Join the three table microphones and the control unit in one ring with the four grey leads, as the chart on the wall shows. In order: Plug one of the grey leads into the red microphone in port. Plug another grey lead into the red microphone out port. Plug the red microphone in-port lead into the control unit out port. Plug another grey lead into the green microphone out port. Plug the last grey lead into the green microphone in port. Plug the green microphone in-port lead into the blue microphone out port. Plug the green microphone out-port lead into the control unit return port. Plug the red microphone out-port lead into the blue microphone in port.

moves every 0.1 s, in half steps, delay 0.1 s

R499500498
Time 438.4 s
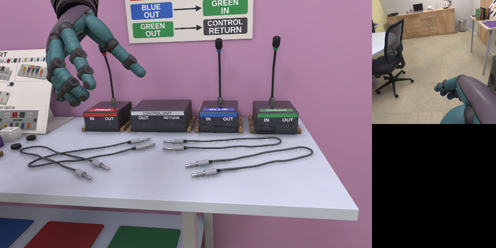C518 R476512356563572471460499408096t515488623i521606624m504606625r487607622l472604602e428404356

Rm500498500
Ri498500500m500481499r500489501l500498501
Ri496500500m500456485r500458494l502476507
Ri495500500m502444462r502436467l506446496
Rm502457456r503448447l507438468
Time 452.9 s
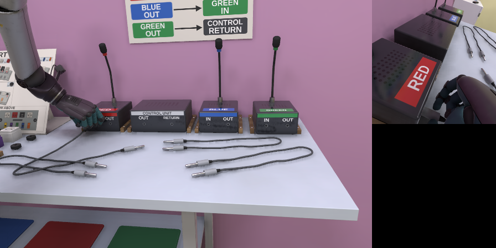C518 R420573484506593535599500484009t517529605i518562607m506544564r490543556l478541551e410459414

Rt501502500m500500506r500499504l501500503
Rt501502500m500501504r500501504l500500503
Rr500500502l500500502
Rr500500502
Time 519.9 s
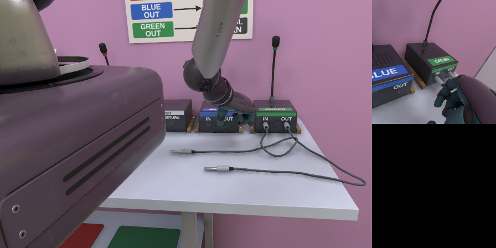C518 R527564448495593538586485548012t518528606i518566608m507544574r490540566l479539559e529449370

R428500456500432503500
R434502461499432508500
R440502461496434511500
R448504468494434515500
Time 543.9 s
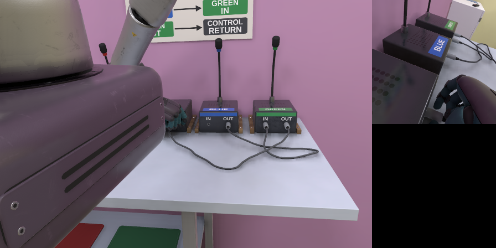C518 R486573475506593537599500483009t515530605i518563607m506544565r490543556l478542551e494472401

Rm500500506r500498507l501499504
Rm500500505l500500502
Rm500500504r500499504l500500502
hold
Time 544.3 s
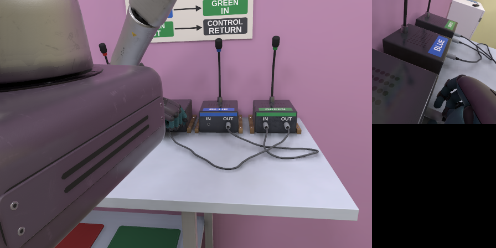C518 R486573475506593537599500483009t517530606i518565607m506544573r490540564l478540556e494472401

R499496496t500498500i499502500r500500502e507504496
R495486484500502503500m500500501l500500502
R487472469501506507500
R474462449501516514500
R461460431501526520500l501500501
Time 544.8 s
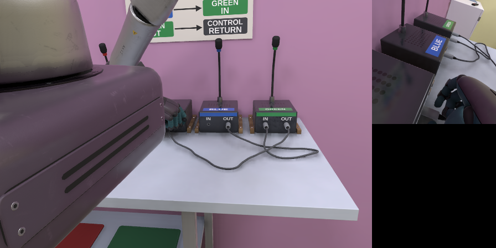C518 R485572473506593536598501482012t517528606i517566607m506544574r490540566l478539559e496471400

R445466411500540526500
R435472401502550527500
R428478396503558523500
R431484399505564519500
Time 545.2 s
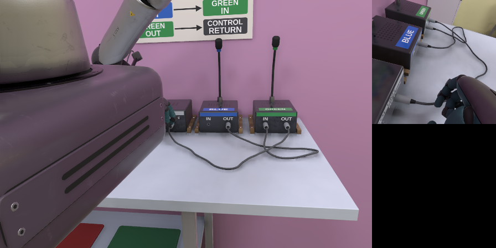C518 R476566459500593537592514463012t517528606i517567607m506544574r490540566l479539559e500465397

R433490405506566513500
R436494413505568509500
R439496418502568506500
R444498425500570503500e483522511
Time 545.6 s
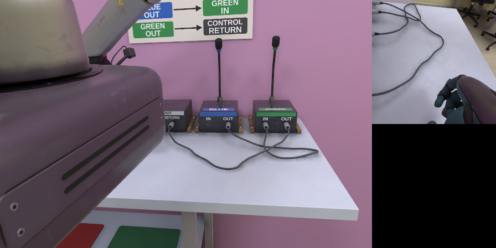C518 R465564443507592539570524432012t517528606i517567607m506544574r490540566l479539559e500464397

R449500431500570500500e488528510
R452502436497570497500e482530512
R455502441496570495500e483530511
R457504445493568495500e486528509
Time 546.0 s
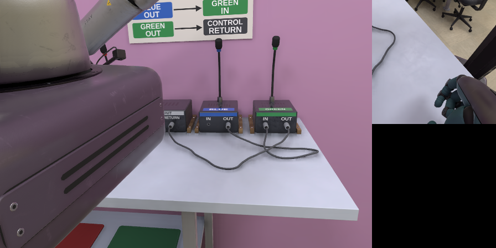C518 R456563431522592534536525410012t517528606i517567607m506544574r490540566l479539559e497467399

R462504451491568495500
R466504455488568495500
R471504462485568494500
R475506466483568495500
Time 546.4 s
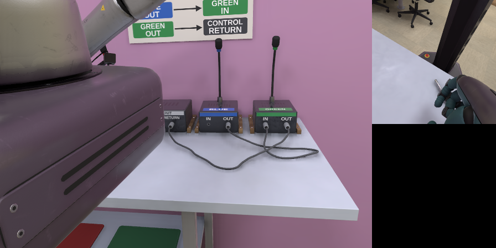C518 R449564421536592517497519402012t517528606i517567607m506544574r490540566l479539559e495472400

R479508471482566497500
R485510476482562500500
R489510480483554501500
R493510485484546503500
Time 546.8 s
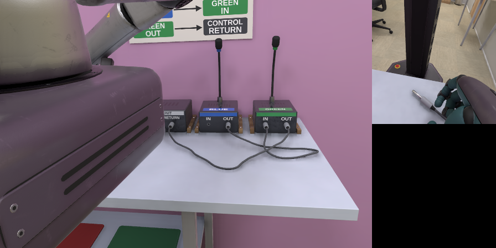C518 R445566415540591492459510409012t517528606i517567607m506544574r490540566l479539559e496478400

R498512488486536501500
R501514492488526502500
R502512493493516501500
hold
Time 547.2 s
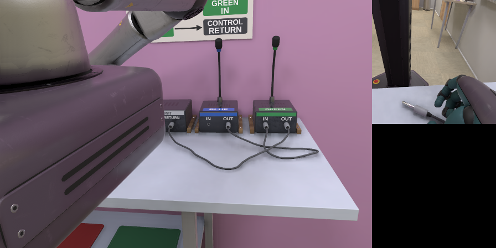C518 R444568413535590474439502421012t517528606i517567607m506544574r490540566l479539559e499483399

hold
hold
R503510487501500502500
R505522478
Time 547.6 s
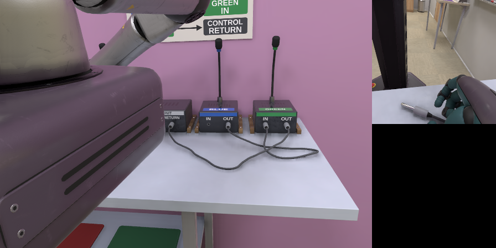C518 R444569412534590472436500423012t517528606i517567607m506544574r490540566l479539559e500484398

R506532469
R507534471
R505532478
R506530485
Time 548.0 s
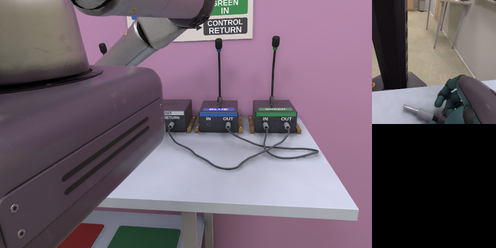C518 R445574408534590472436500423012t517528606i517567607m506544574r490540566l479539559e502486397

R505524491
R505520493
R505514496
hold
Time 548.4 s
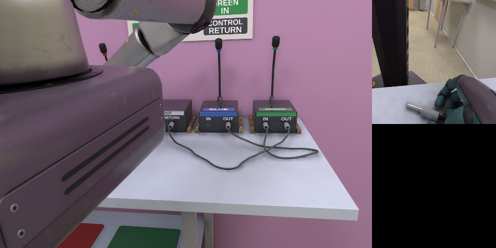C518 R446579406534590472436500423012t517528606i517567607m506544574r490540566l479539559e502488397

R503504497
Rt500500501
Rt500504501i500496501
hold
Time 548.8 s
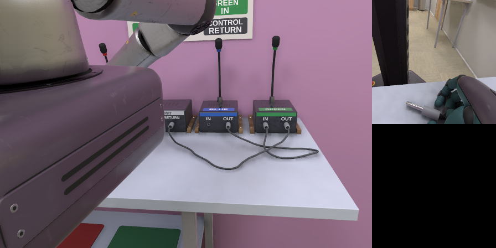C518 R446579406534590472436500423012t517528606i517566607m506544574r490540566l479539559e502489397

Rt500504500i500495500
Rt500503500i501495500
Ri501495500
Rt500498500i501495500
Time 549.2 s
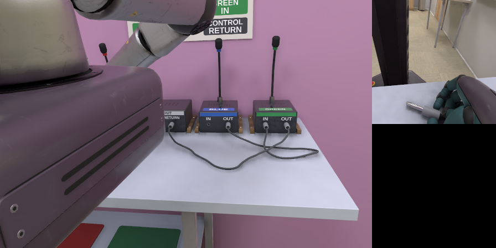C518 R446579406534590472436500423005t518532606i518561608m506544574r490540566l479539559e502489397

Rt500496500i500498500
Rt500504498i500495497m500500499r500500499l500500499
Rt501513494i502489493m500500497r500500497l500500497
Rt502519491i503485490
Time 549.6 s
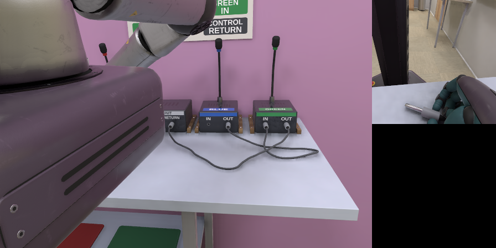C518 R446579406534590472436500423004t518532605i519557607m506544574r490540566l479539559e502489397

Rt502515493i503487492m500500497r500500497
Rt501510496i502490495m500500497r500500497l501501498
Rt500506497i501493497m500500497l501501498
Rt500507497i501492497m500500497r500500497l500501498
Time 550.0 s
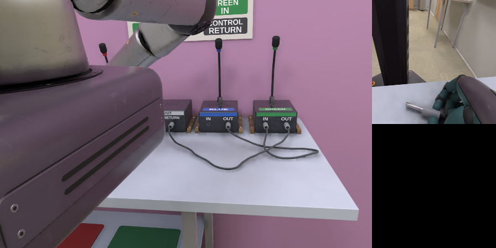C518 R446580406534590472436500423001t518534605i519557607m507544570r491540562l479540556e502489397

Rt501509496i501490495m500500497r500500497l500500498
Rt501511495i502488494m500500497l500500498
R503494497501498502500t502514493i503486492m500500497r499501497l500500498
R505482496503492500500t502515492i503485491m500500497l500501498
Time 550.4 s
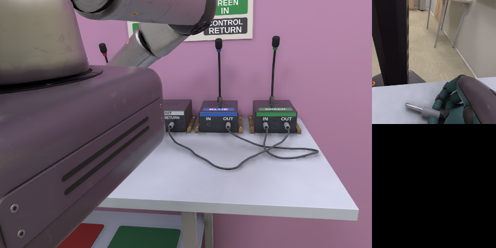C518 R446579406534590472436500423001t518534606i519557607m507544566r491540559l479540553e502489397

R512472496507484499500i503486491
R519466495509476498500t501510494i502490494m500501498r500501498l500501498e509472498
R530466496512466498500t500506497i501493497m500501498e510466497
R540468498514456499500r500501499e509456498
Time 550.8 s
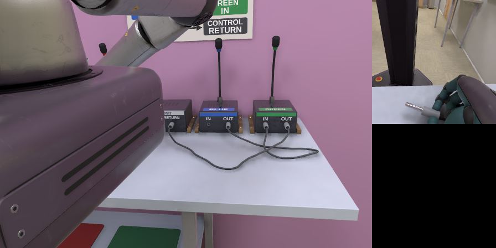C518 R448575406537591479444504417001t518534606i519557607m507544563r490541556l478542551e503485397

R551468502517446499500r500502499e506448498
R560472507518438500500i502492496
R567474515517432502500
R572478521514430501500
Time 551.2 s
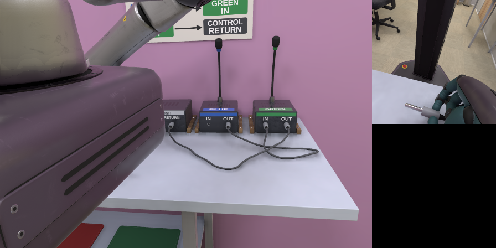C518 R457570408540592501474513404002t518534606i519557608m507545562r490543555l478542550e505477396

R574480525511430501500
R577482530508430501500
R579484536507430502500t501508495i501491494
R580488541506430501500t501506496i500492495
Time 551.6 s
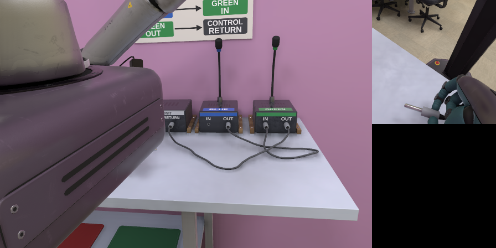C518 R470567414533591524515520403002t517534606i520557608m507545562r490543555l478542550e508468393

R581490545503430500500t501507496
R582492549500430497500t501509495i501490494
R582494557499432496500t501508496i502491495e528474474
R582496559498432494500t501509495i502490494e524476475
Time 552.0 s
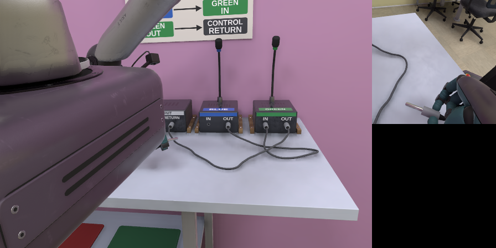C518 R483566423520591536554521418002t518534606i518557607m507545562r490543555l478542550e513461389

R583498567498432491500t501511494i502489493e519480479
R584502571497432487500t502513493i503487492e515484483
R580506576499432483500t502515492i503486491e510492490
R579512580499434480500t502516491i504484490
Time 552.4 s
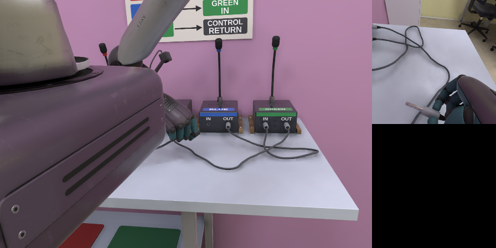C518 R497566435509591540583515446002t518534606i519557607m507545562r490543555l478542550e517457385

R571516581501440479500
R559522578502450480500t502518490i504483490
R544526570502462483500
R530528558501476489500
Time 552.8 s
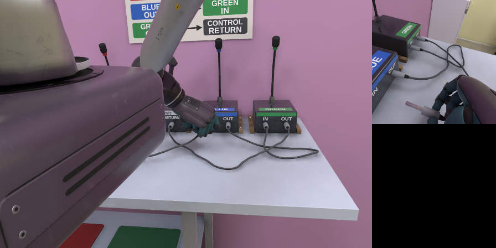C518 R509569449505590542597505478001t518534606i519556607m507545562r490543555l478542550e517458385

R517522543502486493500
hold
Rt501516491i503485490
R502500499t501512494i503488493
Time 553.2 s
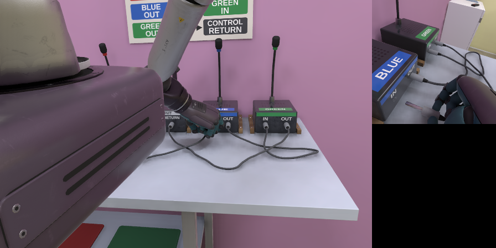C518 R512573456505590543599501486001t518534606i519556608m507545562r490543555l478542550e515462387

Rt500508496i501492496
Ri502492496
hold
hold
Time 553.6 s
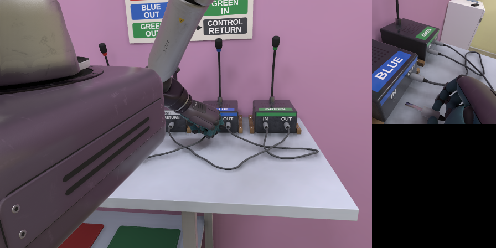C518 R512573457505590544599501486002t518534606i519557608m507545562r490543555l478542550e515462388

hold
R503500503
R505502509
R505504516
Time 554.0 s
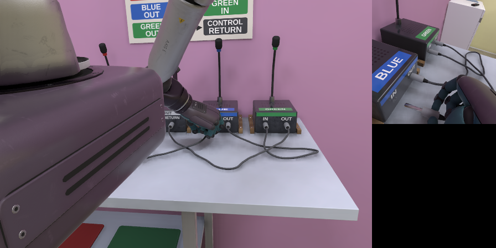C518 R512573457506590544599501486002t518534606i520557608m507545562r490543555l478542550e515462388

R505504516
R504502517
R504500515
R503498513
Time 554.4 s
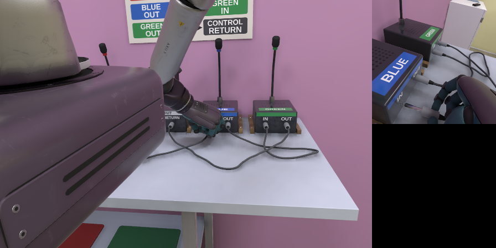C518 R513574460506590544599501486002t518534606i520557608m507545562r490543555l478542550e514464388

R502498512
R500496510497504500500
R498496510494506499500
R498494510494508499500
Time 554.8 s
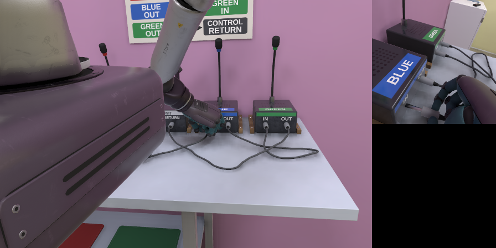C518 R513574462506590543599500485002t518534606i520557608m507545562r490543555l478542550e514465389

R496496508494508502500
hold
hold
Rt501510495i501489494m500500501
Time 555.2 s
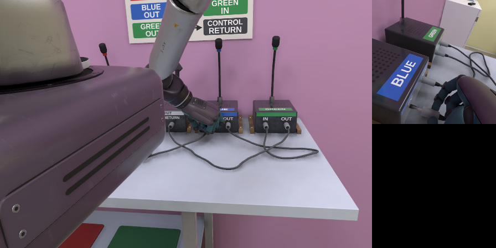C518 R513573464507592540598501481002t518534606i520557608m507545562r490543555l478542550e512466391

Rt502512494i502488493
Rt502511494i502489493
Rt501508496i502492495
R500498500
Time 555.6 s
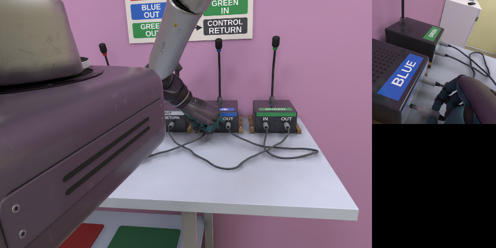C518 R513573464507592539598501481002t519534606i522557608m507545563r490543555l478542550e512466391

R499498508t500510495i497488493
R502498512t501509496i500490494m500500499
R504498517t501508496i501491495
R505498519t502509496
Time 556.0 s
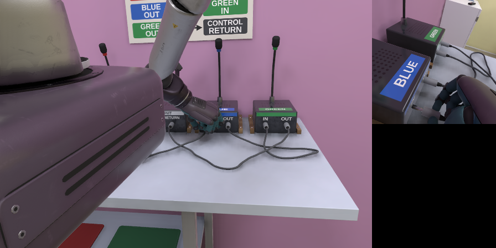C518 R513573465507592539598501481002t518534606i519557608m507545563r490543555l478542550e512466391

R505498522t502511495i502489494
R505498522t503513493i503487492
R503498526t503515492i502485491
R504498527t504516491i501483489
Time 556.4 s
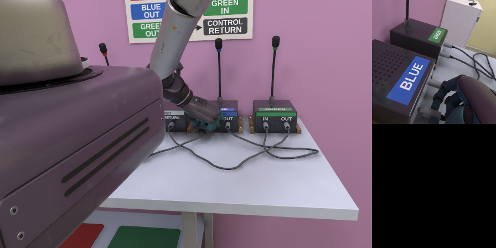C518 R514573468507592539598501481001t516534606i520557608m507545562r490543555l478542550e511468392

R505498525t505518490i503483488
R504496520i503482488
hold
hold
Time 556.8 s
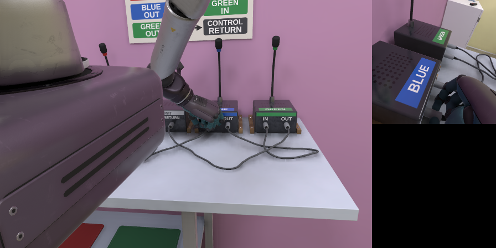C518 R514573470507592539598501481001t515535605i519557608m507545562r490543555l478542550e509469393

hold
R501496502
R499496493t505513493i503486492
R501498492t502505498i501495498
R499498493499500498500t499499500i500501500
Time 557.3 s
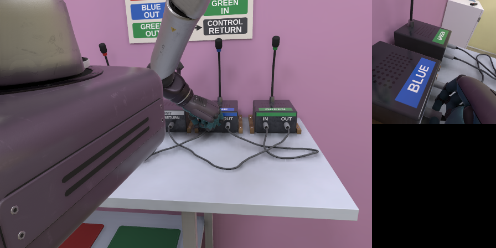C518 R514573470507591540598501481001t516535606i518557608m507545562r490543555l478542550e510469393

R501498494t499497500i500503500
Rt499495500i499505499
Rt500494501i499507499m500499505r500498504l501498502
Rt501496501i499505500m500499508l500498505
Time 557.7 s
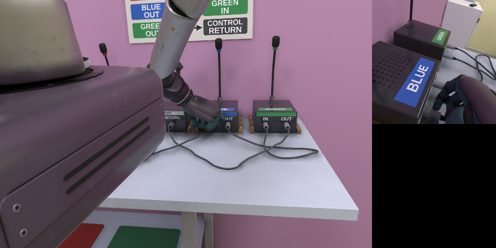C518 R514573470508592539598500481007t515531606i518561608m507545562r490543555l478542550e510468393

Rt502500500m500499509r500498507l500499504
Rm500500506r500499504l500499506
Rm500500504
Rm500500503r500500502l501499504
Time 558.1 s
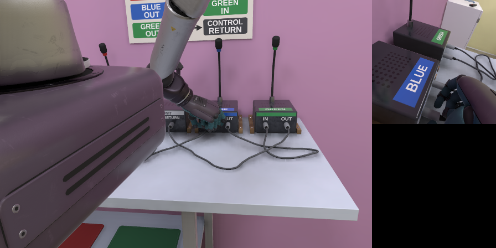C518 R514573469508592539598500481010t517529606i517565608m507544572r490540562l478539556e510468393

Rt501500500r500500502
hold
Rr500500502
R502496496t499494500i499506500r500500502
R506486485502500499500t498485503i498515502e514490489
R513472471503502497500t498486504
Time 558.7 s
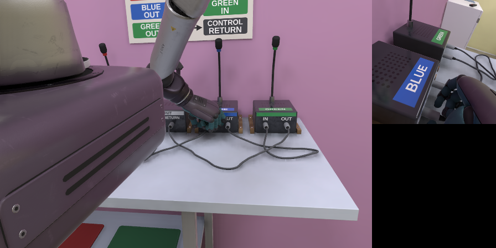C518 R514573469508592539598500481014t517527606i517568608m507543574r490540565l479539559e510468392

R527460454506502495500t498490502
R542452440506504492500
R560444425505504491500i500501501
R574438414505504491500t500499500
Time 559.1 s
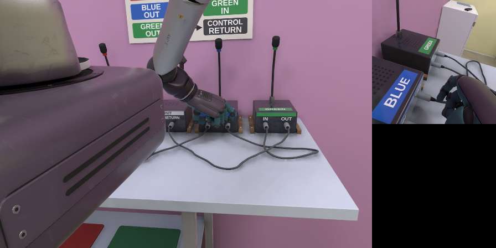C518 R519566462511590542598497479033t515514609i515580610m507543574r490540566l479539559e514462388

R583434409505502491500
R585434405505502493500e546424421
R585432405e543424413
R586430406503500497500e538422404
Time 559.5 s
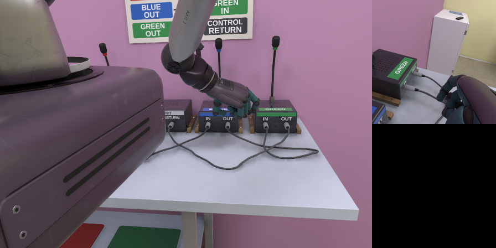C518 R533555446517588544597493478033t515513609i515580611m507543574r490540566l479539559e521448377

R586430406503498500500e529420399
R586430406501498502500e519420394
R582432410499498506500e511422390
R575436418499498508500
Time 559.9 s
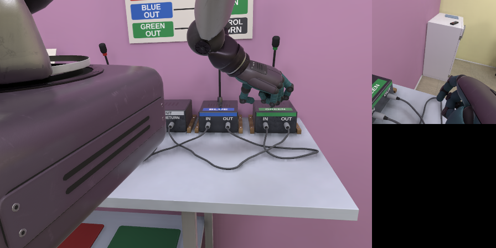C518 R549543430516587546597494478033t515513609i515580611m507543574r490540566l479539559e527434360

R564446430500496510500
R553456444500496510500
R533472465
hold
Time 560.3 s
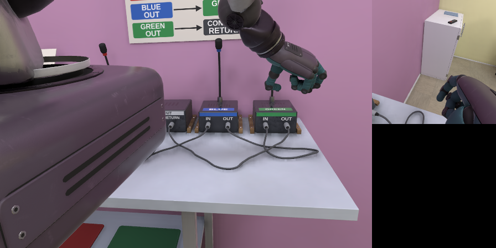C518 R559534419510588546598499480033t515513609i515580611m507543574r490540566l479539559e527423343

hold
hold
hold
hold
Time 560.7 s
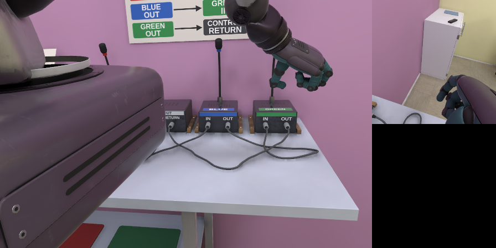C518 R560533418509588546598500481033t515513609i515580611m507543574r490540566l479539559e526422341

R497498497
hold
hold
hold
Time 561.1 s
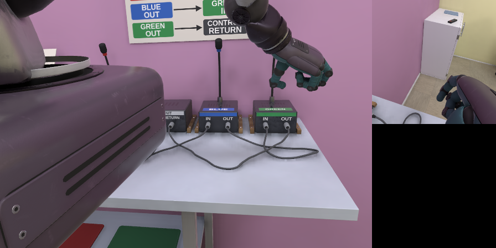C518 R560533418509588546598500481033t515513609i515580611m507543574r490540566l479539559e526422341

hold
hold
hold
hold
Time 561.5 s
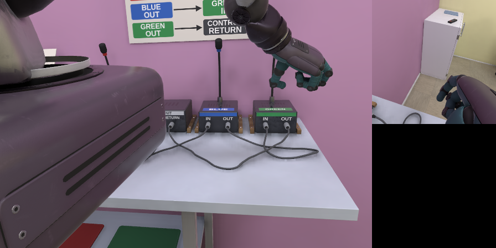C518 R560533418509588546598500481033t515513609i515580611m507543574r490540566l479539559e526422341

done
